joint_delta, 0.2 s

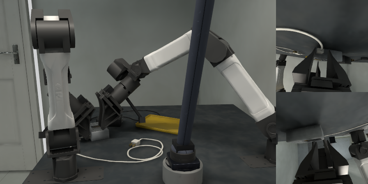R joints 58 38 80 21 55 -35, 287 205 53, -20 76 -62, -96 -28 -2, 31. L joints -12 -9 140 44 50 -84, 289 270 20, 20 -62 -76, 96 29 1, 39. Camera -569 170 363, 97 -10 -22, -11 -99 -2

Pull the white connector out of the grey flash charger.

R502509500499501500500 L503501504500500500500
